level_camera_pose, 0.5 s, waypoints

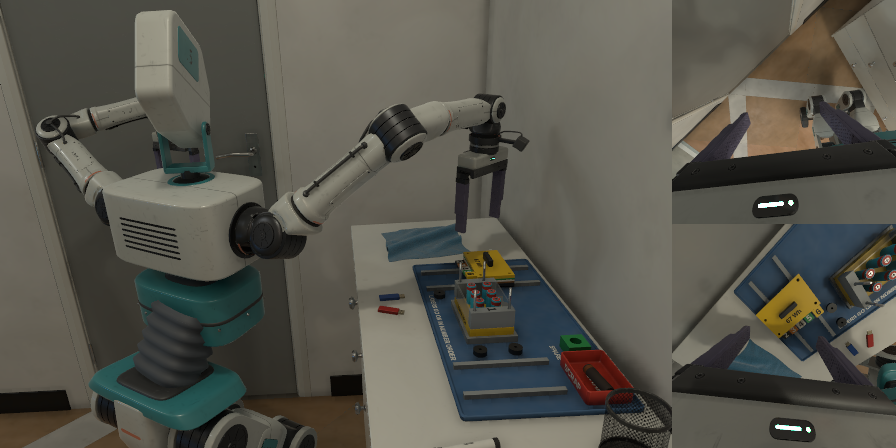R 308 467 1170, -3 100 2, -76 -1 -65, 122. L -487 453 1522, 0 100 0, 86 0 -52, 128. Base. Camera 610, -2 37 93, 100 6 0
R577617542497600502424499435122 L378613631500600500586500448128 B500500500

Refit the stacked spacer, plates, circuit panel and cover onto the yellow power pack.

R579631548500600500400500497122
